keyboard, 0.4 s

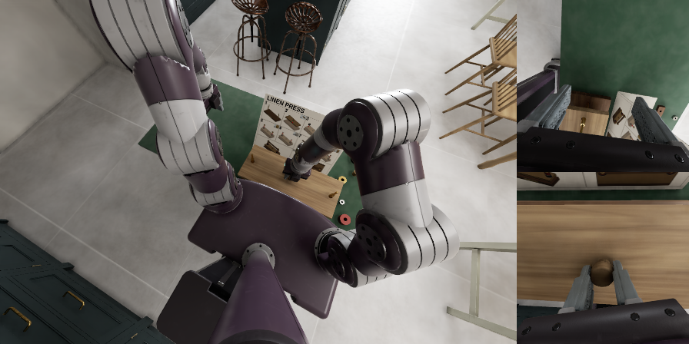R 139 691 245, -5 100 2, 96 6 -27, 31. L -177 547 442, 0 100 0, 44 0 90, 92. Base. Camera 856, 0 93 36, 100 0 0

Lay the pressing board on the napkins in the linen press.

R> a1 f9 x10
